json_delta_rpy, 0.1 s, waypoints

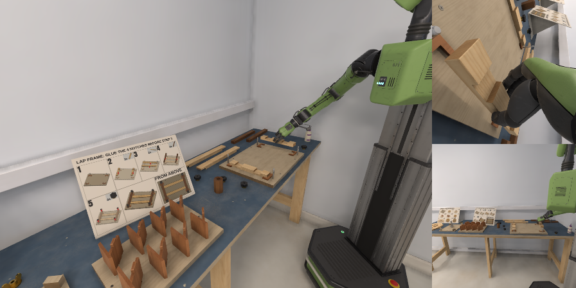R 361 -431 91, 25 -59 -77, 86 49 -9, 35, tips 17 21 124, 23 71 125, 6 71 125, -10 43 56. Base. Camera 973 712 567, -15 -92 -37, -98 17 -3

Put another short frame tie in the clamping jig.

{"arm": {"position": {"x": 2.2, "y": -1.0, "z": -16.6}, "rotation": {"roll": -3.8, "pitch": 1.0, "yaw": 1.0}, "grip": 0.22, "thumb": {"thumb_x": -2.0, "thumb_y": 21.0, "thumb_z": -6.0}, "index": {"index_x": -0.6, "index_y": -9.7, "index_z": -1.9}, "middle": {"middle_x": -1.0, "middle_y": -12.0, "middle_z": -3.4}, "ring": {"ring_x": 0.0, "ring_y": -0.3, "ring_z": -0.2}}, "base": {"forward": 0.0, "left": 0.0, "turn_left": -0.1}}
